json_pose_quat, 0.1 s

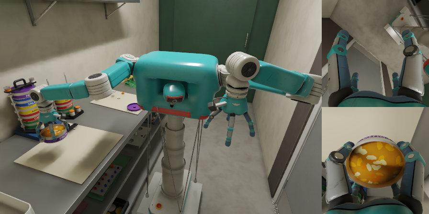R 405 -530 139, 0 0 -100, 75 -66 0, 108, tips 0 -61 124, 62 0 124, 0 60 124, -59 0 124. L 408 278 339, 0 0 -100, 0 -100 0, 126, tips 0 73 123, 73 0 123, 0 -73 123, -73 0 123. Base. Camera 959 226 696, -83 -28 -47, -32 95 0
{"right": {"position": [0.405, -0.530, 0.139], "rotation": [0.002, 0.912, 0.410, -0.001], "gripper": 0.108, "thumb": [0.000, -0.061, 0.124], "index": [0.062, 0.000, 0.124], "middle": [0.000, 0.060, 0.124], "ring": [-0.059, 0.000, 0.124]}, "left": {"position": [0.408, 0.278, 0.339], "rotation": [0.000, -1.000, 0.001, 0.001], "gripper": 0.126, "thumb": [0.000, 0.073, 0.123], "index": [0.073, 0.000, 0.123], "middle": [0.000, -0.073, 0.123], "ring": [-0.073, 0.000, 0.123]}, "base": [0.000, 0.000, 0.000]}

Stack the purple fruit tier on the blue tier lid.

{"right": {"position": [0.377, -0.558, 0.175], "rotation": [0.002, 0.901, 0.434, -0.001], "gripper": 0.093, "thumb": [0.000, -0.025, 0.122], "index": [0.004, 0.000, 0.113], "middle": [0.001, 0.004, 0.112], "ring": [-0.006, 0.000, 0.113]}, "left": {"position": [0.408, 0.278, 0.340], "rotation": [0.000, -1.000, 0.001, 0.000]}, "base": [0.000, 0.000, -0.001]}
